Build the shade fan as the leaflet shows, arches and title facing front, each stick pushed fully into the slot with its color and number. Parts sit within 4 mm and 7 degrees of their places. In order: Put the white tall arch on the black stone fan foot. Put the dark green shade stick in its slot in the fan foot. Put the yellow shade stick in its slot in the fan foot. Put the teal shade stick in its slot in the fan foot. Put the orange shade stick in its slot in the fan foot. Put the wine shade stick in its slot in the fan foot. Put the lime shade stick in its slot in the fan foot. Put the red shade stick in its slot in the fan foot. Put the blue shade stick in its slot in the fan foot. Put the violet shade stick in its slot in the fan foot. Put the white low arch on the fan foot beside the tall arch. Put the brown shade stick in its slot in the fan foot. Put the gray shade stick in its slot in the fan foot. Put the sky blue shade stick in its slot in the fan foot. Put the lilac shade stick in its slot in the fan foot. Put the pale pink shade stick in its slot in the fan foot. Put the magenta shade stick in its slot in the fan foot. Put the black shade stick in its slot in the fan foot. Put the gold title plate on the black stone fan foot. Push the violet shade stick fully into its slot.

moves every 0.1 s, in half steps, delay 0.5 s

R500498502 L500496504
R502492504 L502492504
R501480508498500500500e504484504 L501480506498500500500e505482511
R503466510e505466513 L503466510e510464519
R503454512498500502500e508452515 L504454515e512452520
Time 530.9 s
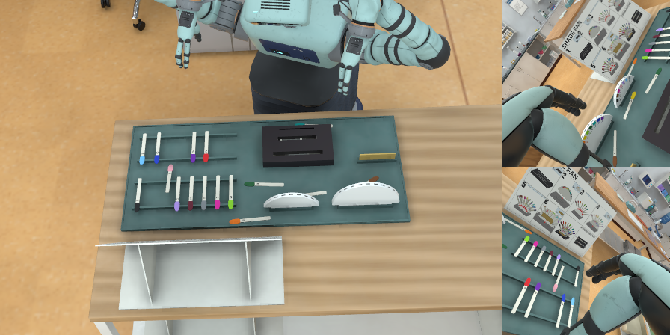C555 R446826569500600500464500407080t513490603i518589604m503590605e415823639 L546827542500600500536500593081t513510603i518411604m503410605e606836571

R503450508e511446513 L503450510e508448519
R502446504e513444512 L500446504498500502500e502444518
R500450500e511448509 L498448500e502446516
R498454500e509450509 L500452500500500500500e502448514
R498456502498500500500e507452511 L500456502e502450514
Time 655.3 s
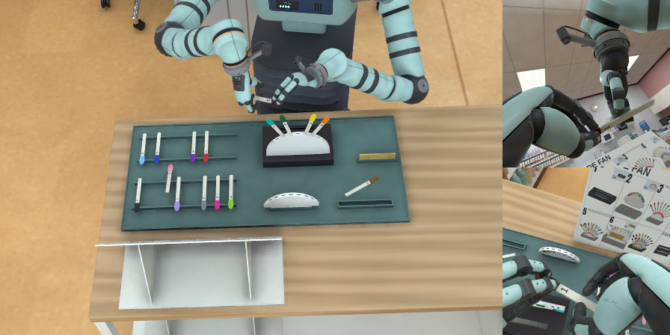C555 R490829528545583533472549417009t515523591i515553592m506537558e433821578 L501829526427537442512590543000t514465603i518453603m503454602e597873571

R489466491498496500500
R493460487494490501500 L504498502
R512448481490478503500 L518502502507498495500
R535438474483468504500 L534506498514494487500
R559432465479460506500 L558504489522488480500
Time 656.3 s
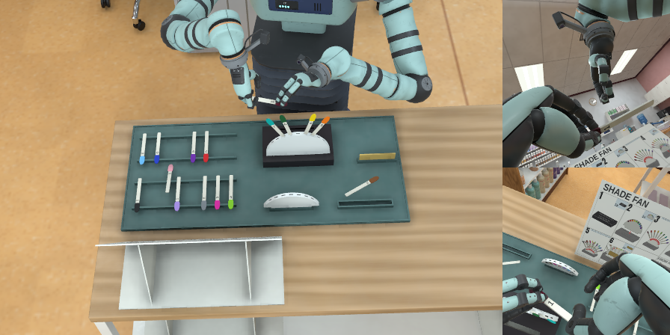C555 R495812520535587534492538408009t515524591i515555592m506537562e447810575 L509830525434549443517584552000t514465603i518453603m503454602e604869570

R468596478475454505500e453590486 L582524504538484466500
R453596488477454505500e444594493 L579534515538482466500
R448594496477454505500 L573546527538482466500
R447592502477454505500 L566554536536482468500
R445592504479454508500 L552564540536482468500
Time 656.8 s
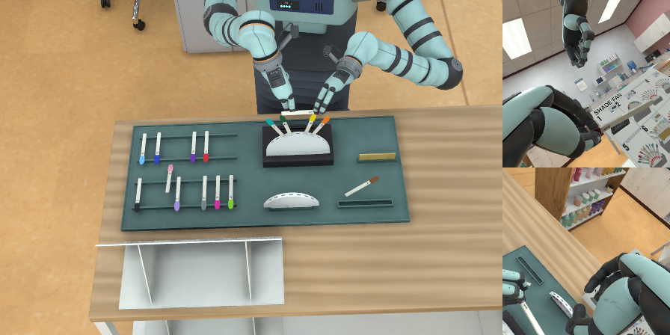C555 R508816507514596525533520407009t515524591i515555592m506537562e466809573 L535834520461581456527555579000t514465603i518453603m503454602e622848568

R443592505479454508500 L533568542536484468500
R441592505479452506500 L508562533531486473500
R439592505479452506500 L487552523525488479500
R439592505479454508500 L478538514516492486500
R441590507479454508500 L475522507509498493500
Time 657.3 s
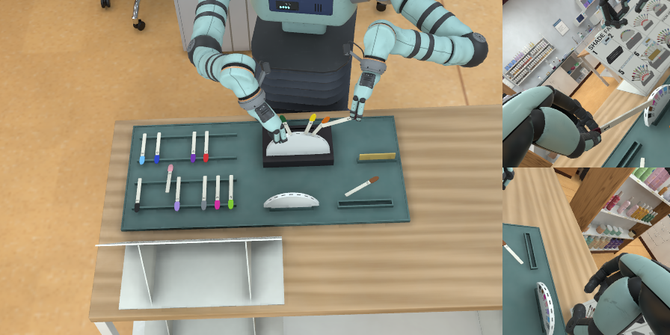C555 R494843504501600507570504428009t515524591i515555592m506537562e451836574 L556849528494599484523517596000t514465603i518453603m503454602e633834573

R445590510479454508500 L485508504
R446588510479456508500 L496500504
R457576509481460506500
R467564506485468506500
R483548504489480505500
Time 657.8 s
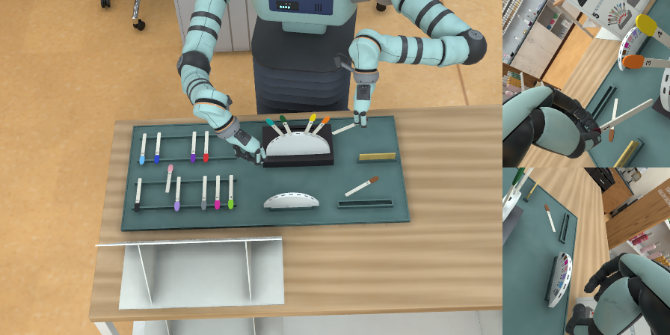C555 R477870504497599485594498466009t515524591i515555592m506537562e442854582 L554862533512599504515494599000t514465603i518453603m503454602e626832566

R496534504496490502500
R500516504
hold
hold
hold
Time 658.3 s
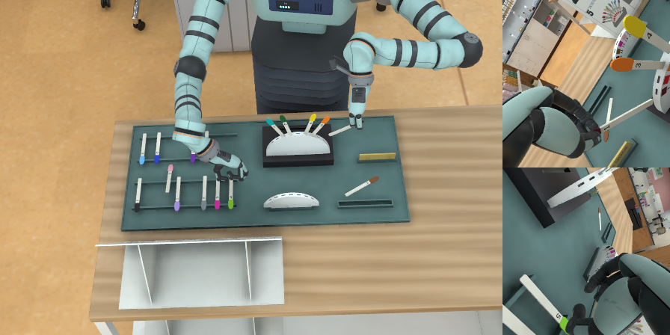C555 R467890505500595469600500498009t515524591i515555592m506537562e440862587 L554863533512599504515494599000t514465603i518453603m503454602e625832566

Re488486499
R500496502e470472498
Re462464498
Re464462498
Re468460496
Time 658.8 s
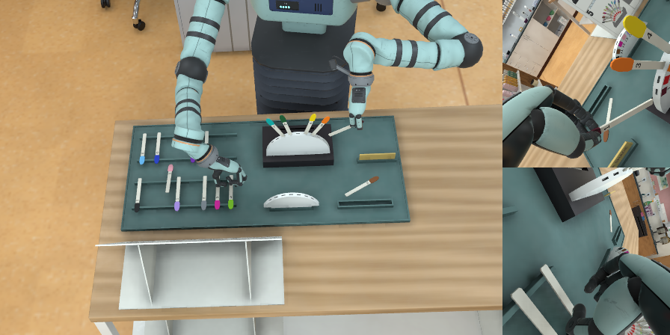C555 R467893505500595469600500500009t515524591i515555592m506537562e440863587 L554863533512599504516494599000t514465603i518453603m503454602e625832566

Re472458495
Re479456493
Re483454492
Re491466493
hold
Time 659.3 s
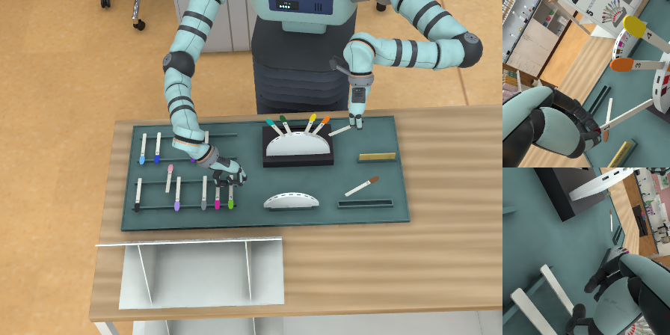C555 R467893505499595469600501500009t515524591i515555592m506537562e431854587 L554863533512599504516494599000t514465603i518453603m503454602e625832566

hold
hold
R500512502 L496500504498494500500
R502526500 L491502505496488500500
R502526502 L489502505494486499500
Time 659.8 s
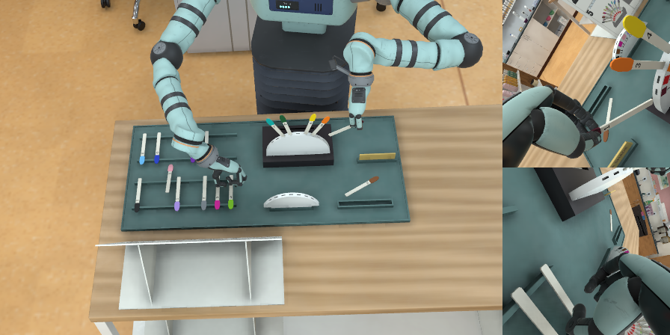C555 R467893505499595469600500500009t515524591i515555592m506537562e425845586 L554863533512599504516494599000t514465603i518453603m503454602e625832566

R500520504 L491502505494488499500
R500510504 L496500504
L500498504500498500500
hold
hold
